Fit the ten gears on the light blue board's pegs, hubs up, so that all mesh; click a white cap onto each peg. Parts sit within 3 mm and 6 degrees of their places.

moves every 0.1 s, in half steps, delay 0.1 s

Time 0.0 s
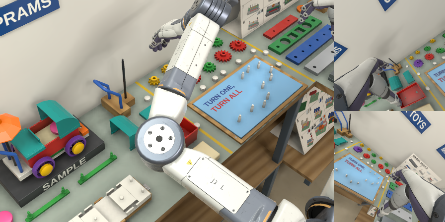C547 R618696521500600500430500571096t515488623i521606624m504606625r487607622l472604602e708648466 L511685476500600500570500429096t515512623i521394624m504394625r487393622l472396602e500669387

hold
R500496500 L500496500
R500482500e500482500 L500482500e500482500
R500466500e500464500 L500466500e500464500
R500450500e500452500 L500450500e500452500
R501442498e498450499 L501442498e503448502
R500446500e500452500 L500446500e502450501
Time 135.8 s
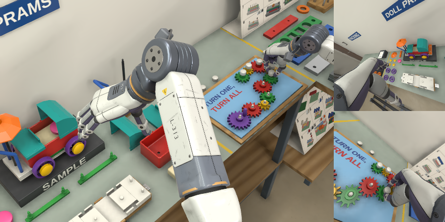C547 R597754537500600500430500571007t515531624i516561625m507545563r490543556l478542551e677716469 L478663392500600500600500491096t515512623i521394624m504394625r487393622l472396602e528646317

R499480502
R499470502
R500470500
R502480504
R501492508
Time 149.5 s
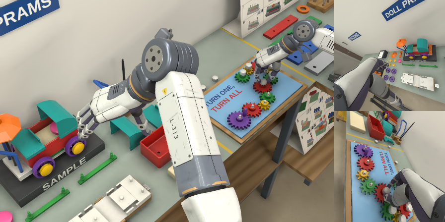C547 R588755527500600500400500494008t515530624i515562625m507545562r490543556l478542551e675710481 L478663392500600500600500491096t515512623i521394624m504394625r487393622l472396602e528646317

R500498500t500497500i500503500
R500486500t500495500i500505500
R496474502500498500500t500494500i500506500m500499505r500498504l500498504
R479470507500490500500t500497500m500499506r500499504l500499503
R459472513500480500500m500500506r500498507l501498506
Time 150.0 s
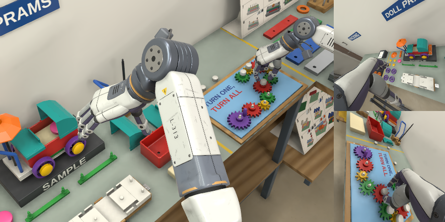C547 R587752528500600500400500493017t515524624i515568625m507544565r490541558l478541553e675709482 L478663392500600500600500491096t515512623i521394624m504394625r487393622l472396602e528646317

R433482523500472500500m500500506l500499503
R412492530500464500500m500500502r500499505l500500503
R403500532500460500500m500500502r500500502l500500502
R400500533500460500500m500500502r500500502
R401500531500460500500
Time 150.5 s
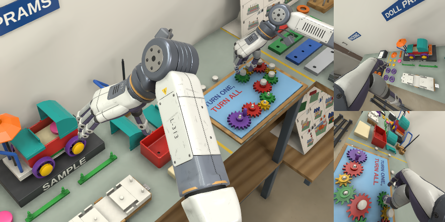C547 R568749534500600500406500466018t515524624i515570625m507544571r490540565l478540558e660705498 L478663392500600500600500491096t515512623i521394624m504394625r487393622l472396602e528646317

R404504531500460500500m500500502l501500501
R418520526502460501500
R439536523502462501500m500500501
R467542512502468501500l500499501
R486532504500478500500
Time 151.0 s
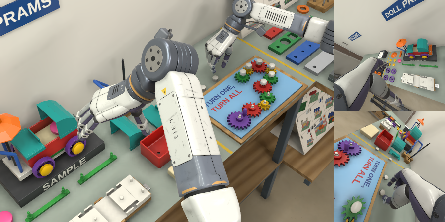C547 R549753540500600500422500437018t515524624i515570625m507544574r490540566l479540559e633698512 L478663392500600500600500491096t515512623i521394624m504394625r487393622l472396602e528646317

R498520499500488500500
R501512498
hold
hold
hold
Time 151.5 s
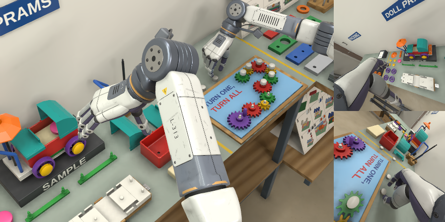C547 R548757541500600500427500431018t515524624i515570625m507544574r490540566l479539560e627699512 L478663392500600500600500491096t515512623i521394624m504394625r487393622l472396602e528646317

R501516498
R501530498499500502500t500504500i500496500
R501534498
R500526500
R498516499t500503500i500496500
R500510500
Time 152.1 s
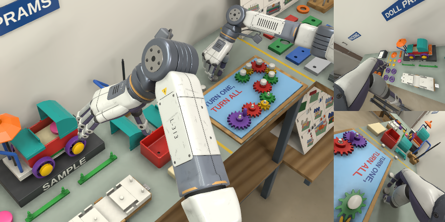C547 R548763540500600500427499431012t515527624i515566625m507544574r490540566l479539560e626702510 L478663392500600500600500491096t515512623i521394624m504394625r487393622l472396602e528646317

Rt500503500i500496500
Rt500499500i499500500
Rt500503499i500496499r500500499l500501499
R500500500t500508498i501492497m500500497r500500497l501500498e502492504
R500490500t501510498i502490497l501500497
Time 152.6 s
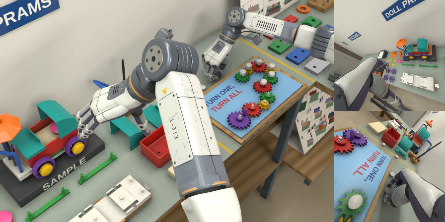C547 R548764540500600500427499431010t515529624i515564625m507544574r490540566l479539559e625702510 L478663392500600500600500491096t515512623i521394624m504394625r487393622l472396602e528646317

R500478500m500500497r500500497l501500497
R501460498500502500500t501510498i501491498m500500497r500500497
R507444495500506500500t501508498i501493498m500500497r500500497l501500498
R527434483500510500500t500505499i500496499m500500497r500500497l500500498e557494496
R551434469500514500500t500503499i500497499m500500497r500501498e581510482
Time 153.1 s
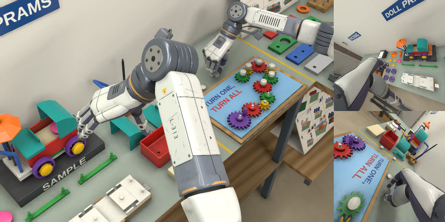C547 R549757540500600500426500432008t515530624i516562625m507544569r490540561l479539555e629698512 L478663392500600500600500491096t515512623i521394624m504394625r487393622l472396602e528646317

R575448455500514500500t500504499i500496499l500501499
R585464448500514500500t501505499i501495499l500501499
R592480443500514500500t501507498i501494498m500500498r499501499l500501499
R592488443498514499500t501508498i501492498r499501498l500501498
R595496442498514499500t501509498m500501498
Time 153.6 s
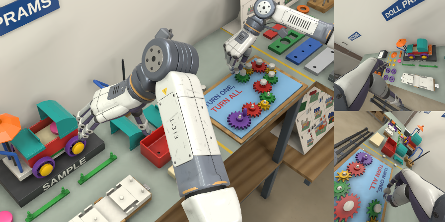C547 R566745529499600500419499441008t515530624i516562625m507544566r490541559l479540553e652703503 L478663392500600500600500491096t515512623i521394624m504394625r487393622l472396602e528646317

R592500443498514499500t501510497i501491497r500501498
R584504446500514500500m500500499l500501499
R569508455500514500500t501511497i502490497r500501499
R546514471498512499500r500501499
R525516484498508499500e525500472
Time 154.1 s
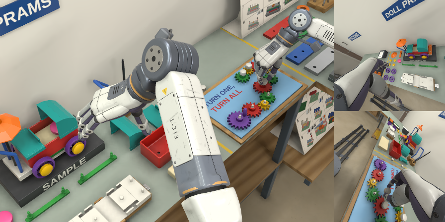C547 R587745516499600501412500452008t515531624i515562625m507545563r490542556l478542551e672709484 L478663392500600500600500491096t515512623i521394624m504394625r487393622l472396602e528646317

R508514493t501507499i501493499
R501510498t500503499i500496499r500500501
R500506500m499500502r500500502l501499502
Rr500499502
Rm500500503r500499502
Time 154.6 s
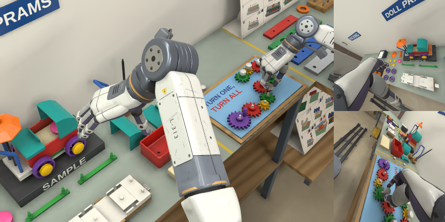C547 R590748514500600500411500455009t515530624i516562625m507545564r490542557l478542552e676709480 L478663392500600500600500491096t515512623i521394624m504394625r487393622l472396602e528646317

hold
hold
R498504499
R498508496
R500518497
R501526498
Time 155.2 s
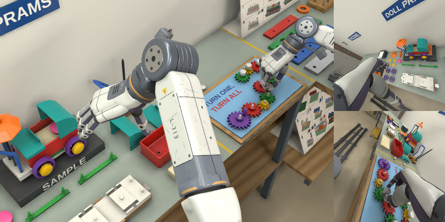C547 R590749513500600500411500455009t515530624i516562625m507544566r490541559l479541553e676709480 L478663392500600500600500491096t515512623i521394624m504394625r487393622l472396602e528646317

R500528500
R500522500
R500516500
R500510500
hold
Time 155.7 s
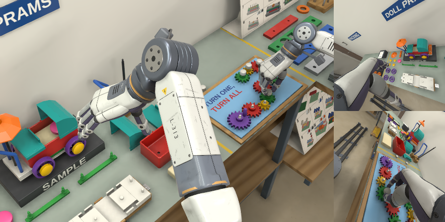C547 R590755513500600500411500455009t515530624i516562625m507544566r490541559l479541553e675711479 L478663392500600500600500491096t515512623i521394624m504394625r487393622l472396602e528646317

hold
Ri500497500l500500501
Rt500501500i500499500l500500501
Rt500499500i500501500l500500499
R500498500t500496500i500503500l500500499
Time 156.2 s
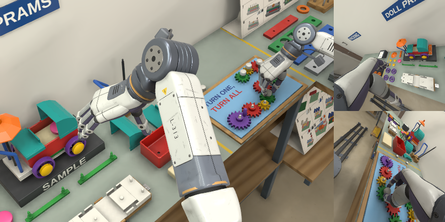C547 R590755513500600500411500455009t515529624i515563625m507544566r490542559l478541554e675711479 L478663392500600500600500491096t515512623i521394624m504394625r487393622l472396602e528646317

R500488500t500495500i500504500
R496476502
R478470505500498500500i500503500m500500502r500500502l501499502
R457472512500492500500i500503500m500501503r500500503l501499504
R428482519500488500500m499501504r500500504l500499503
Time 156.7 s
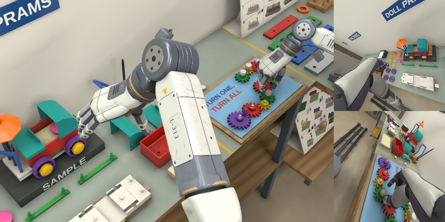C547 R588750514500600500411500454017t515525624i516568625m507545568r490541560l479540554e675710481 L478663392500600500600500491096t515512623i521394624m504394625r487393622l472396602e528646317

R406492528500486500500m500500502l500500503
R392496529500484500500m500500502r500500502l500500502
R392498529500484500500m500500502r500500502
R392498529500484500500l500500502
R392500529500484500500
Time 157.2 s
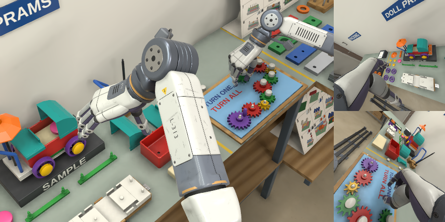C547 R564749520500600500418500443018t515524624i516570625m506545572r490541564l478540558e656708498 L478663392500600500600500491096t515512623i521394624m504394625r487393622l472396602e528646317

R394504528500484500500m500499501r500499501
R398512529502484501500l501499501
R413522525502484501500m500499501r500499501
R430532521500484503500m500499501
R458534510499488502500
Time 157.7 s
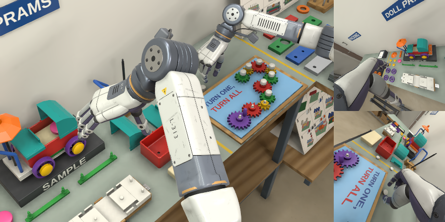C547 R540752527501600500427500432018t515524624i516570625m506544573r490540566l479539560e629702510 L478663392500600500600500491096t515512623i521394624m504394625r487393622l472396602e528646317

R480530502500490500500m500500501
R496520499
R500512500502498501500
hold
hold
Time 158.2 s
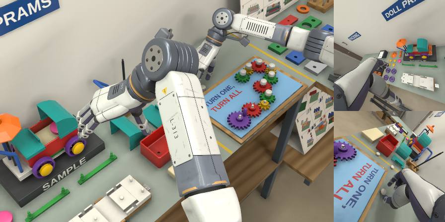C547 R536757528500600500431500428017t515524624i516570625m506544574r490540566l479539560e620704509 L478663392500600500600500491096t515512623i521394624m504394625r487393622l472396602e528646317

hold
R501516498
R501528498t500504501i499495500
R501534498
R500526500t500504500i500495500
R500518500t500505500i501494500
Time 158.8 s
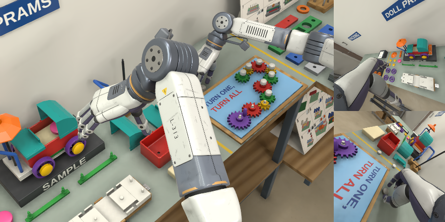C547 R536762528500600500431500428013t515527625i515566626m506544574r490540566l479539560e620706508 L478663392500600500600500491096t515512623i521394624m504394625r487393622l472396602e528646317

R500510500t500505500i501494500
Rt500502500i500497500
Rt500504498i500496498l500500499
Rt501508497i501492497m500500497r500500498l500500498
R502500501t501511496i502489496r500500497l501500497
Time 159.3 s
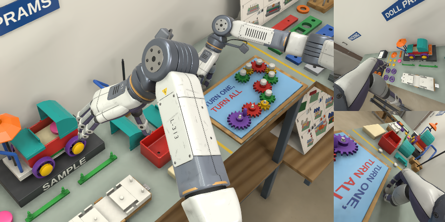C547 R536764528500600500431500428008t515530625i515563626m506544574r490540566l479539560e620707508 L478663392500600500600500491096t515512623i521394624m504394625r487393622l472396602e528646317

R502490501t501511497m500500497r500500497
R502478501500502500500m500500497r500500497l501501497
R505460497500508500500m500500497r500500497e526478513
R513446493500516500500m500500497r500500497l500500498e546476513
R535434482500526500500m500500497r500500497l500500498e572494499
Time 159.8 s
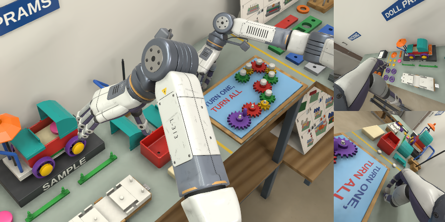C547 R537760528500600500429500430007t515530624i516562625m507544569r490540561l479539556e622705509 L478663392500600500600500491096t515512623i521394624m504394625r487393622l472396602e528646317

R558434472500534500500e596510482
R582446461500538500500m500500497r500501497l500501498
R599462453498538499500
R610478449498538499500m500500497l500501498
R612490449500538500500m500501498r499501499
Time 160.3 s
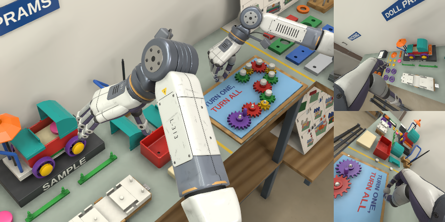C547 R552746520500600500413500452007t515530624i516562625m507544565r491541557l479540553e646706504 L478663392500600500600500491096t515512623i521394624m504394625r487393622l472396602e528646317

R614498447500538500500
R609500446500538500500
R596504454498538499500r500502499l500501499
R577508461498536499500
R550512476498528499500
